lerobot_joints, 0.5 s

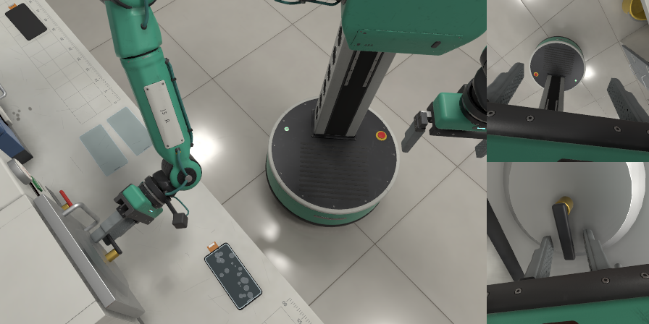R joints -52 128 8 104 11 -69 51, 646 -622 1073, 69 -69 -20, 14 -14 98, 40. L joints 117 16 -87 93 -63 98 -100, 500 -18 1295, 0 0 -100, 0 -100 0, 110. Torso joints 704. Camera 833 -318 1909, -41 -4 -91, -9 100 0
{"right_j1.pos": -51.9, "right_j2.pos": 128.2, "right_j3.pos": 7.8, "right_j4.pos": 103.9, "right_j5.pos": 10.5, "right_j6.pos": -69.3, "right_j7.pos": 51.2, "right_grip.pos": 36, "left_j1.pos": 117.2, "left_j2.pos": 15.7, "left_j3.pos": -87.2, "left_j4.pos": 93.3, "left_j5.pos": -63.1, "left_j6.pos": 98.1, "left_j7.pos": -99.7, "left_grip.pos": 100, "t1.pos": 704.3}

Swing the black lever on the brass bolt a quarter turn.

{"right_j1.pos": -51.1, "right_j2.pos": 128.2, "right_j3.pos": 7.8, "right_j4.pos": 104.8, "right_j5.pos": 11.4, "right_j6.pos": -69.8, "right_j7.pos": 50.8, "right_grip.pos": 0, "left_j1.pos": 117.2, "left_j2.pos": 15.8, "left_j3.pos": -87.1, "left_j4.pos": 93.6, "left_j5.pos": -63.1, "left_j6.pos": 98.1, "left_j7.pos": -99.6, "left_grip.pos": 100, "t1.pos": 704.4}
